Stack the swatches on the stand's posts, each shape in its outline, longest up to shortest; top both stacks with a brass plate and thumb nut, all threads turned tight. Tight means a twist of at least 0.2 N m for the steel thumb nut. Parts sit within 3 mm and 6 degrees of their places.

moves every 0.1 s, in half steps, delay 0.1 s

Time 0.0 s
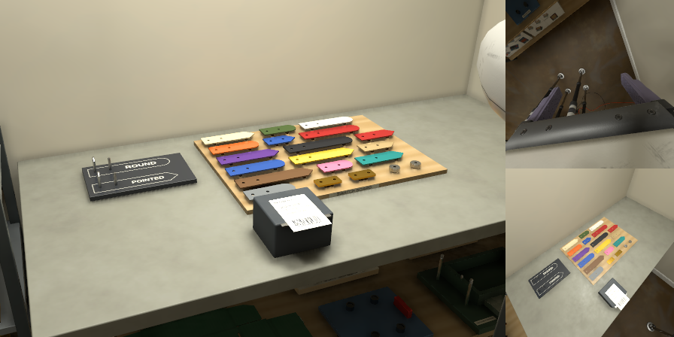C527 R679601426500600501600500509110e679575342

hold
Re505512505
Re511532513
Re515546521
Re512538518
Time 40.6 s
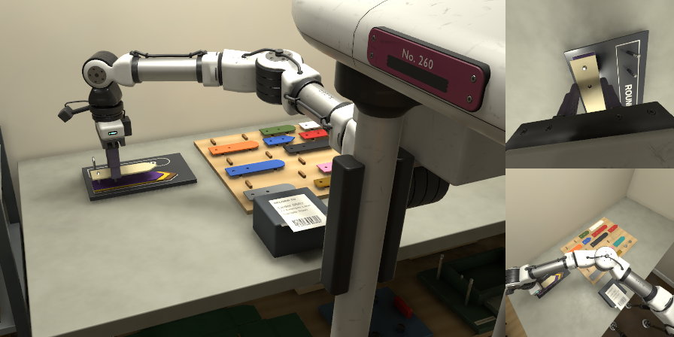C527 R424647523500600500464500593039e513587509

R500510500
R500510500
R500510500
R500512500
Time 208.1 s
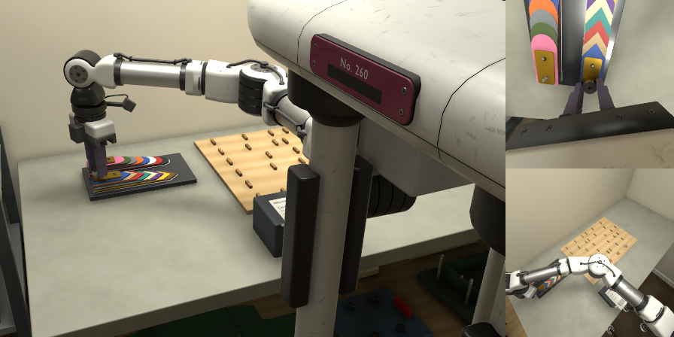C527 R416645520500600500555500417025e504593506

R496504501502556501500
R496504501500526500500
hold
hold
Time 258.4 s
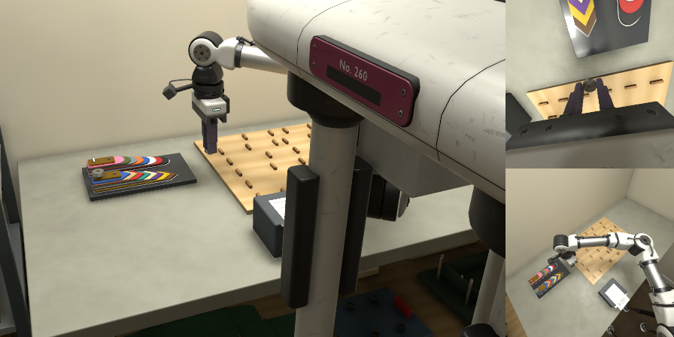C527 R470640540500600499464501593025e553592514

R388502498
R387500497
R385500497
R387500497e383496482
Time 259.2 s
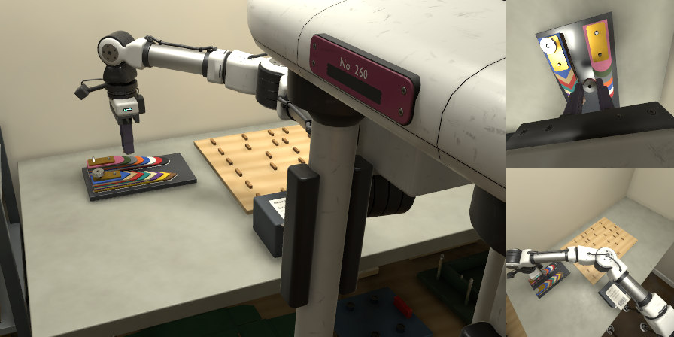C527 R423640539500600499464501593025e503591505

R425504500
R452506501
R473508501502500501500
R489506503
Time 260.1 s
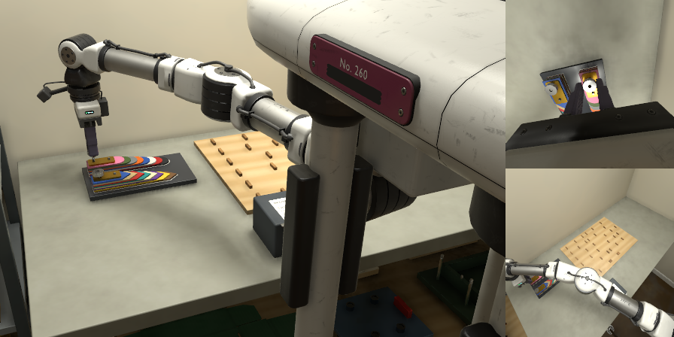C527 R409642539500600500464500593025e487591495

R492502500
R496506499
R498510499
R500512500
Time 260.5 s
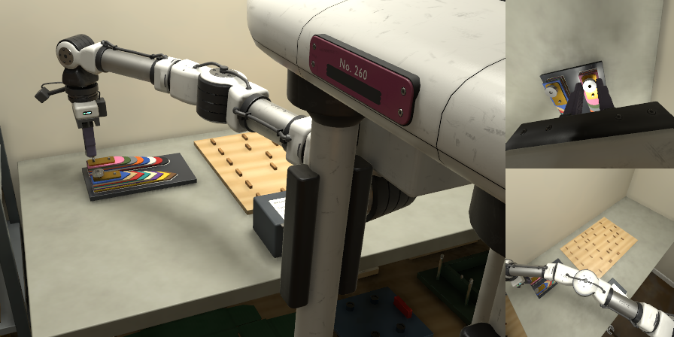C527 R407642538500600500464500593025e486592494

R500518500
R500502500
hold
hold
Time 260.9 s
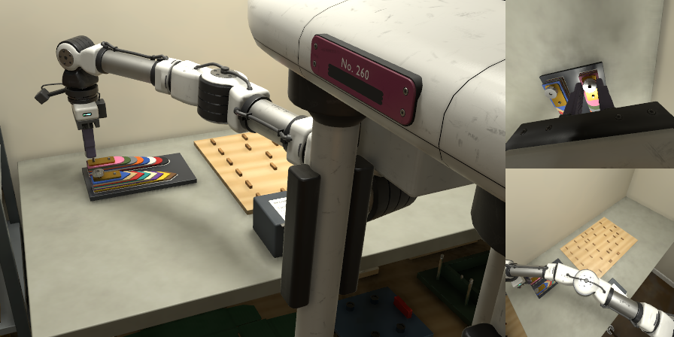C527 R407642538500600500464500593025e486592494

hold
hold
hold
R500500500500502500500
R500500500500524500500
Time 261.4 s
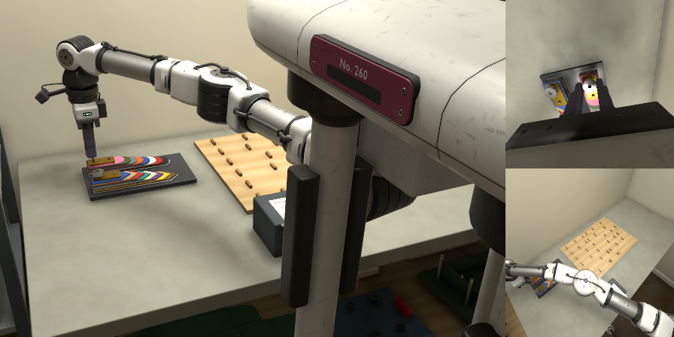C527 R407642538500600500464500593025e486592494

R500502500500552500500
R500502500500576500500
R500504500500588500500
R500504500500594500500
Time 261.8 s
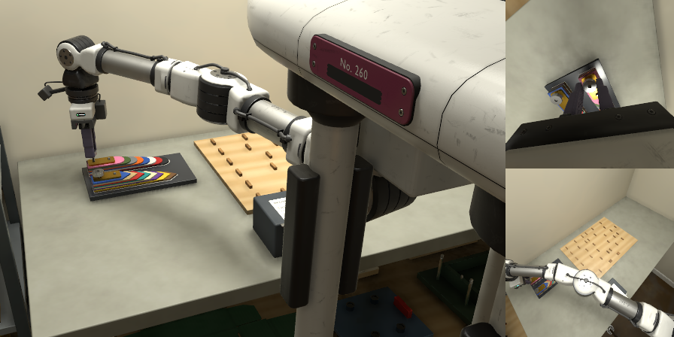C527 R407642538500600500504500600025e486593494

R500504500500596500500
R500502500500596500500
R501502498500596500500
R501504498500596500500
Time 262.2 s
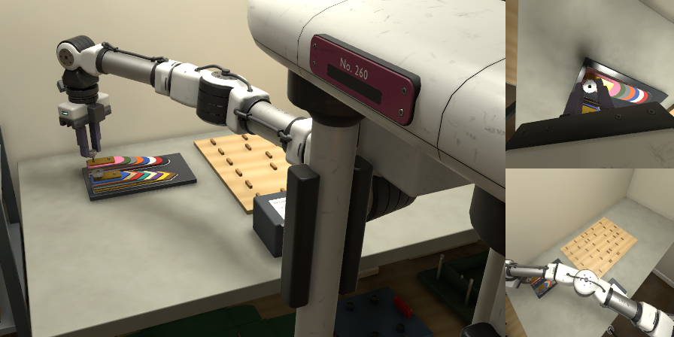C527 R407642538500600500566500575025e486593494

R500504500500596500500
R500504500500596500500
R500504500500596500500
R501504498498596499500
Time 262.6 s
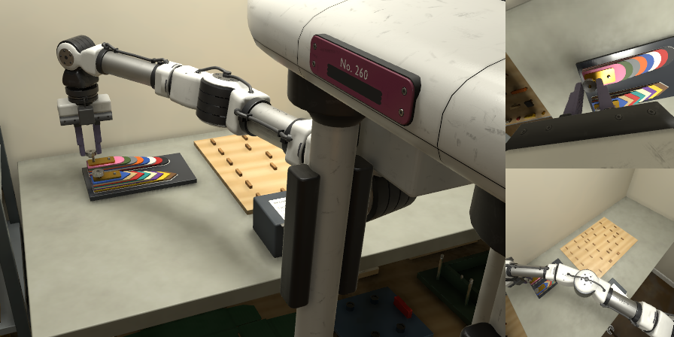C527 R407642539500600501599500516025e486594494

R500504500498596499500
R500504500500596500500
R499504498500596500500
R501504498500596500500
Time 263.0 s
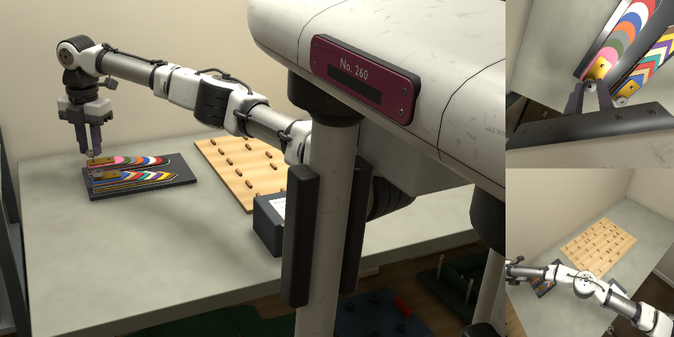C527 R407642539500600500586500450025e485595494

R499504498500596500500
R500504500500596500500
R500504500500592500500
R500504500500582500500
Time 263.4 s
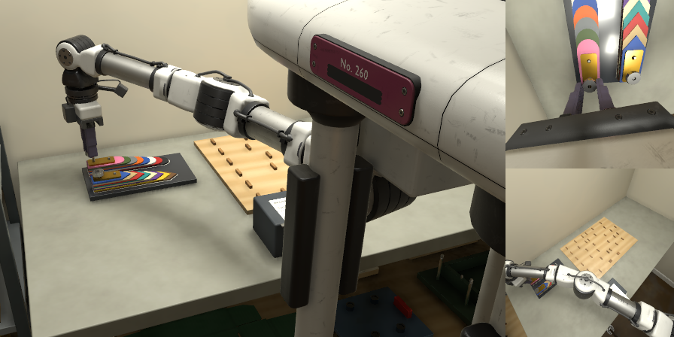C527 R407642538500600500535500406025e485596494

R500504500500564500500
R500504500500534500500
hold
hold
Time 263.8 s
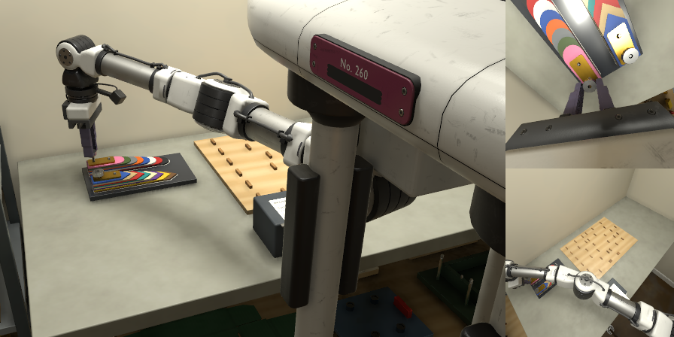C527 R407642538500600500499500400025e485597494

R500498500
R500494500
R502494501500500494500
R504494501499500487500
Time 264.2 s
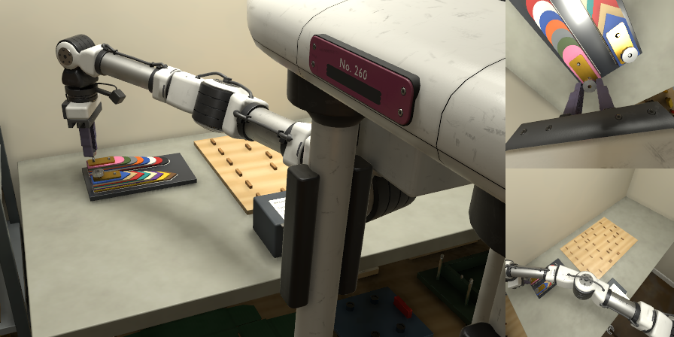C527 R408642539502600500498500400025e483596492

R504496499500500485500
R505500497501500488500
R505500497
hold
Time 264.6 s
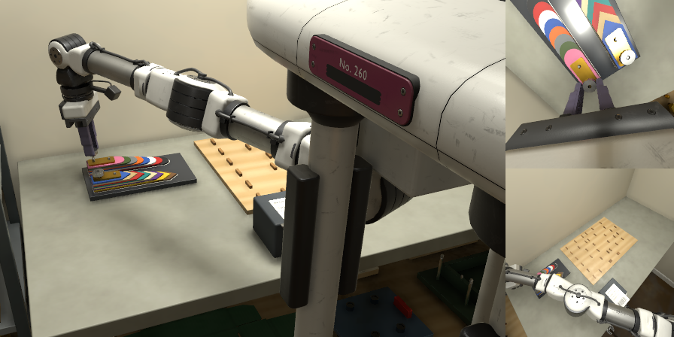C527 R409642538509600500498500400025e474591482

R502500501
Re495498495
Re492496492
Re489494487
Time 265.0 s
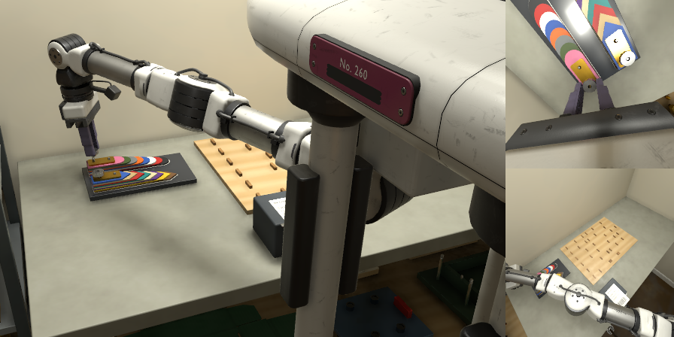C527 R409642538510600500498500400025e475592483

Re489494487
Re489494487
hold
R498500501501500504500
R498502501500500506500
R502502501
hold
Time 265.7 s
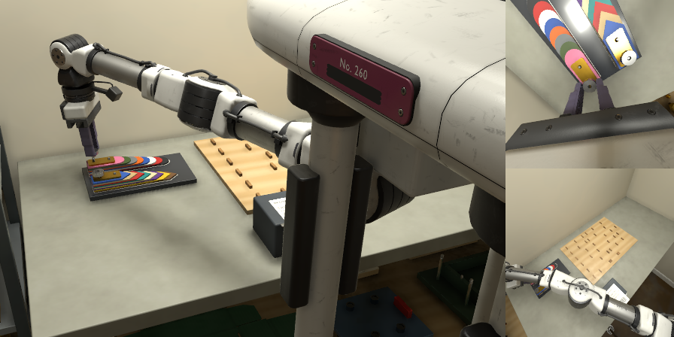C527 R409642538507600500498500400025e480594489

hold
hold
hold
R498500501
R498500501501500498500
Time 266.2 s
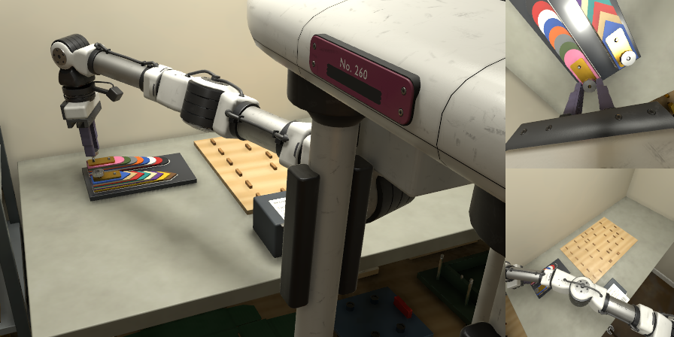C527 R409642538507600500498500400025e479594488

hold
R499502502
R499506502
R500506500
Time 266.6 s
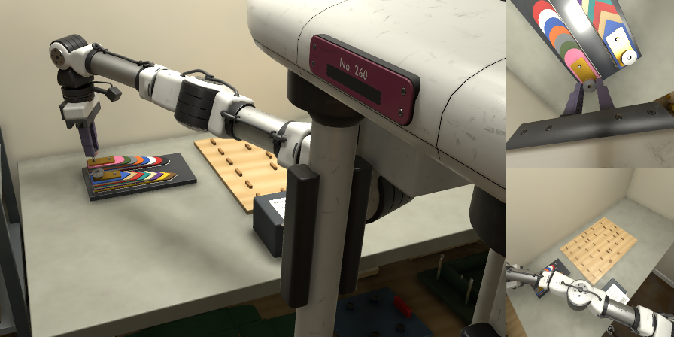C527 R408642538508600500498500400025e477593486

R501506498
R500508500
R500510500
R500508500
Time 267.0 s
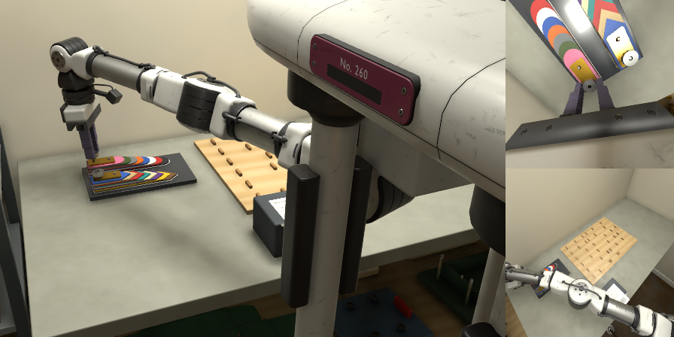C527 R408644538508600500498500400025e478594487

hold
R500502500
hold
hold
R499500502500500500510
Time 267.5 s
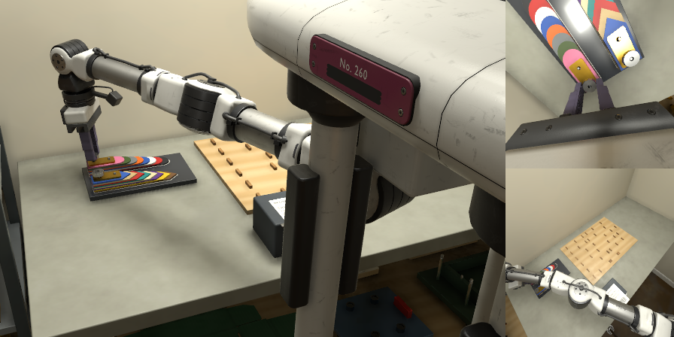C527 R408645538508600500498500400025e478595487

hold
hold
hold
hold
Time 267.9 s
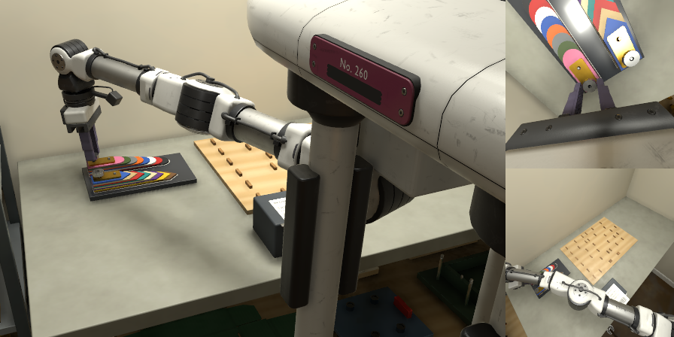C527 R408645539508600500498500400035e478594487

R499500498
R498502499499500504500
R499506502499500512500
R499506502498484514500
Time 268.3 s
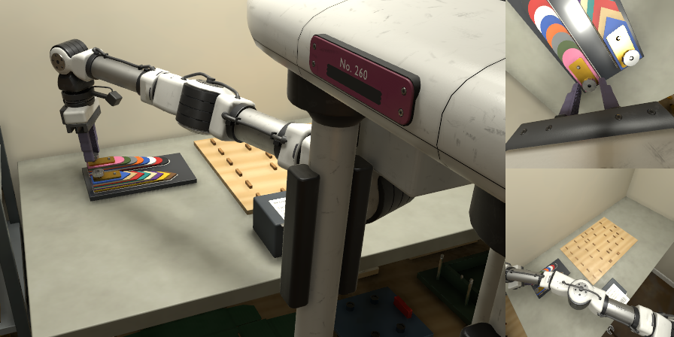C527 R408645538506600500498500400035e481597491

R502504501499456510500
R499500498499426504500
R500500500500404500500
R500500500498390499500
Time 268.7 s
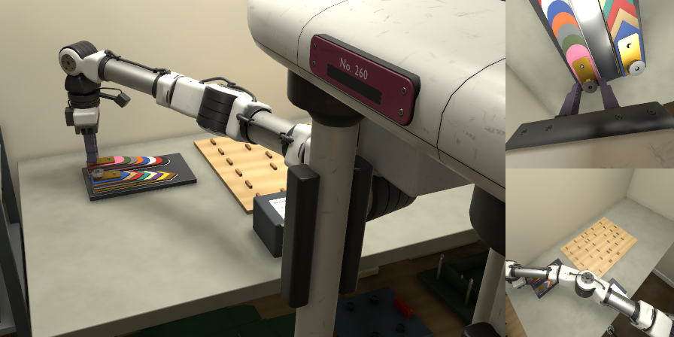C527 R408645538500600500535500406035e486599494

R500500500498386499500e500490500
R500500500500386500500
R500498500500386500500
R500500500498386499500
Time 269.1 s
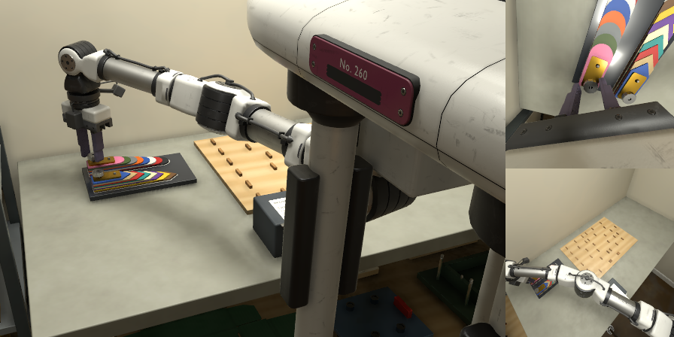C527 R408645539500600500592500461035e486598495

R500500500498386499500
R500500500500386500500
R500502500500386500500e503496505
R500502500500384500500
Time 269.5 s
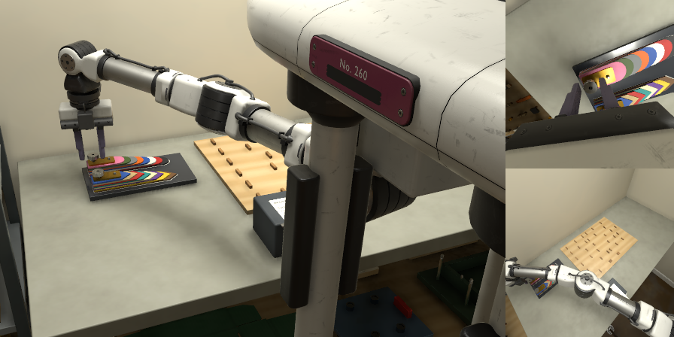C527 R408645539500600500592500540035e486598495

R500500500498384499500
R500500500498386499500
R500500500500386500500
R500500500500386500500
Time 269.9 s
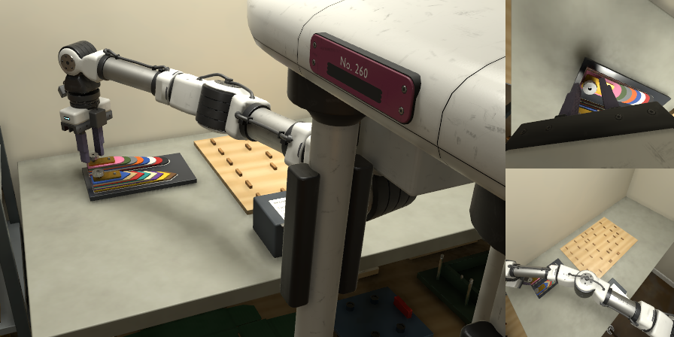C527 R408645539500600500533500594035e486598495

R500500500500386500500
R500500500498386499500
R500500500498386499500
R500500500500386500500
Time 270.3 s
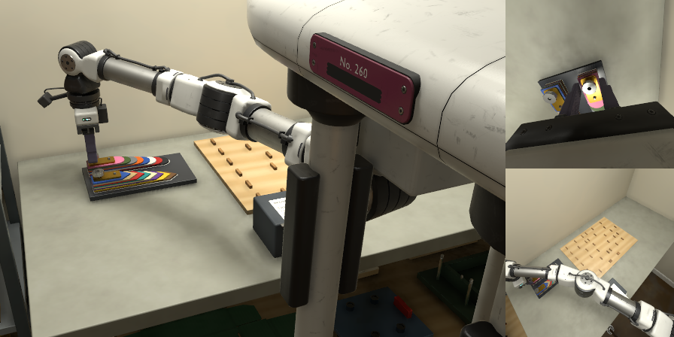C527 R408646539500600500453501588035e486598494

R500500500500386500500
R502500501500386500500
R500500500499386502500
R500500500498386501500
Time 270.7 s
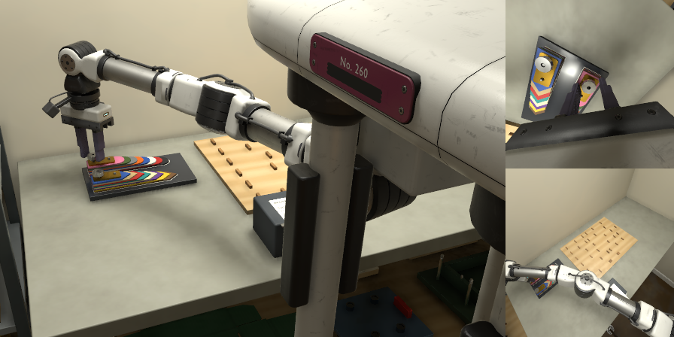C527 R408645539500600500404500527035e487598495

R500500500498386499500
R500500500500394500500
R500500500500408500500
R500500500500436500500
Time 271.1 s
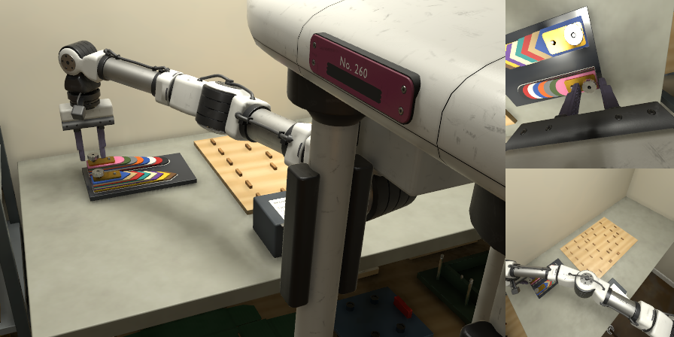C527 R408646539500600500413500451035e486598495

R498500499500470500500
Re507482504
R500500500
R500498500500500500481
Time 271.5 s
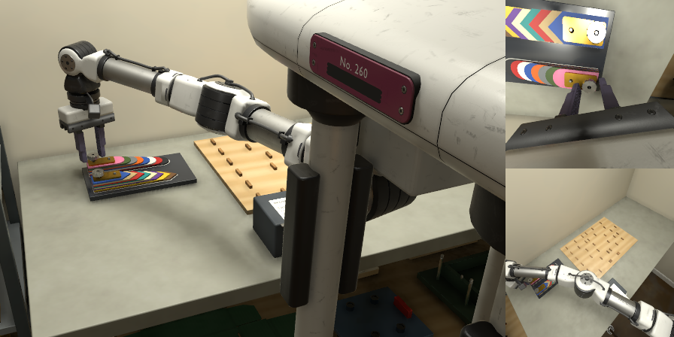C527 R408646539500600500425500434035e486598494

Re507482506
Re507482506
Re507482506
Re507482506
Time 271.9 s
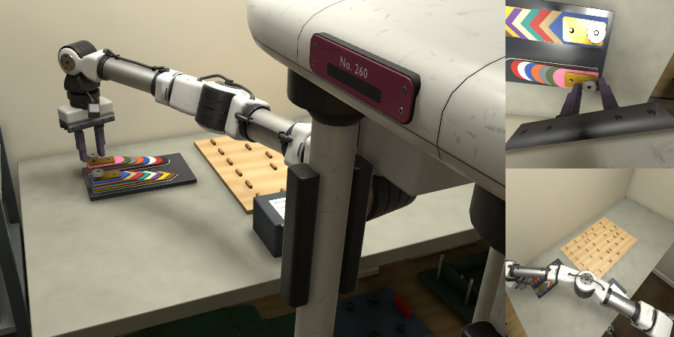C527 R408645539501600500425500434026e486598494

Re507482506
Re507482506
Re507482506
Re507482506
Re507482506
Re507482506
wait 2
R500502500500516500500
R500504500500544500500
R500504500500572500500
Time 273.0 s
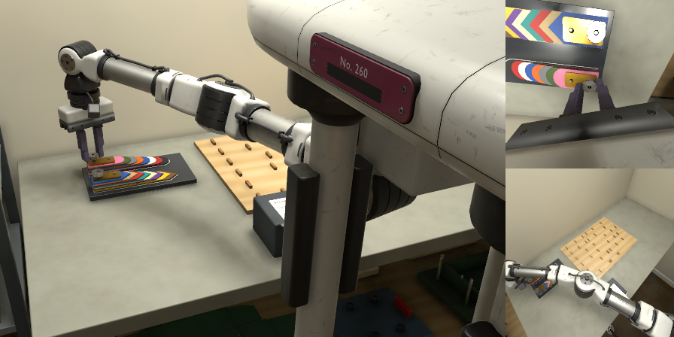C527 R408645539500600500420500440025e486598494

R498504499502588501500
R498504499502596501500
R498504499500600500500
R498504499500600500500
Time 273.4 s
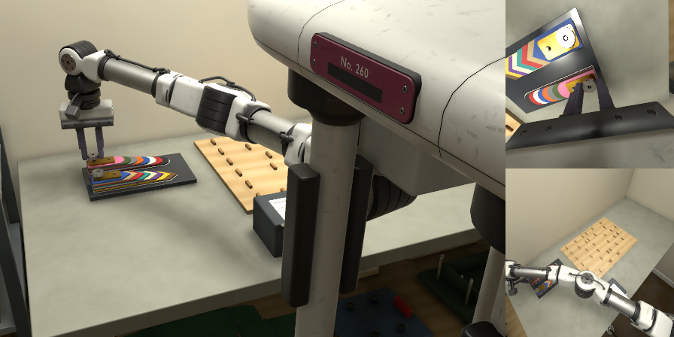C527 R408645539500600500400500499025e486599494

R498502499500600500500
R496504499502600501500
R496504499502600501500
R496504499500600500500
